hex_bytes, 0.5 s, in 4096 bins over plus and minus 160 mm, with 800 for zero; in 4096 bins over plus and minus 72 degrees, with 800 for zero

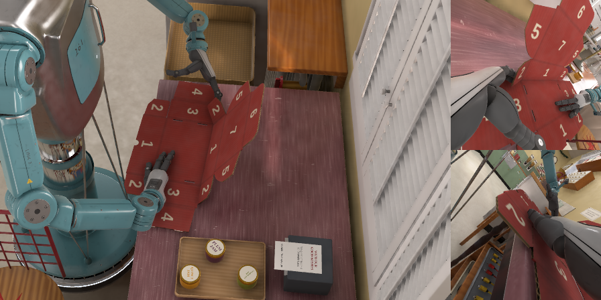R -81 1498 939, 21 93 31, 14 -34 93, 30, tips 56 103 74, 27 144 97, 4 153 103. L -19 1392 1207, -51 25 -82, -82 -41 39, 96, tips 15 36 106, 21 -131 106, 4 -131 108. Base. Camera 2224, 5 81 59, 100 -6 0

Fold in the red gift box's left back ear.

800800800800800800BB97F180B7FD8008008008088007FA9357CDA99800800800000800800800800800800800800800800800800
